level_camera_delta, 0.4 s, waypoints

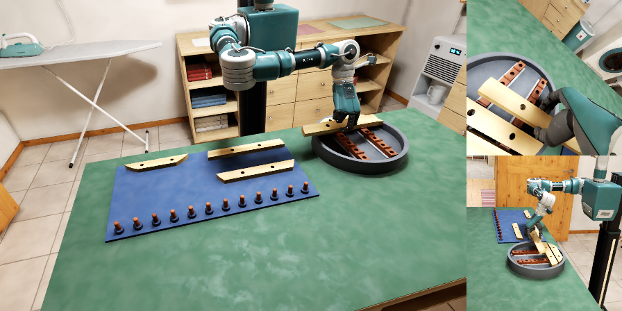R 343 474 777, -7 96 26, 23 27 -94, 31, tips 15 23 125, 24 68 126, 6 69 125, -10 42 56, -22 41 51. Base. Camera 586, -2 61 79, 100 4 0

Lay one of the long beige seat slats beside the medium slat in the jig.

R574518525503500500485t502518496i499490498m499493498r500500501l500500500
